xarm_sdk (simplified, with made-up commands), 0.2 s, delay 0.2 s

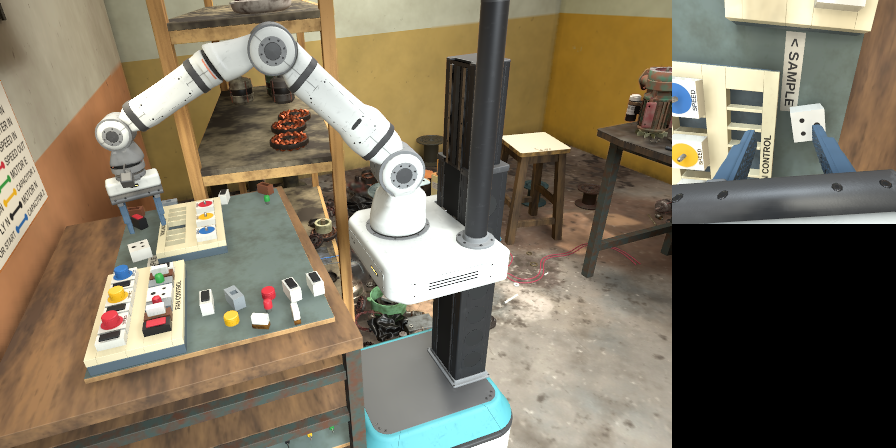R 666 -76 97, -2 0 -100, 99 16 -2, 60. Base. Camera 485 962 566, -23 -85 -47, -95 30 -7
arm.set_servo_cartesian([666.3, -76.3, 97.4, -179.1, 0.0, 99.0])
arm.set_gripper_position(463)
base.move(0.0, 0.0, 0.0)

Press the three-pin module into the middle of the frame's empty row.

arm.set_servo_cartesian([702.6, -83.6, 81.8, -179.5, -0.1, 102.0])
base.move(0.2, 0.0, 0.0)
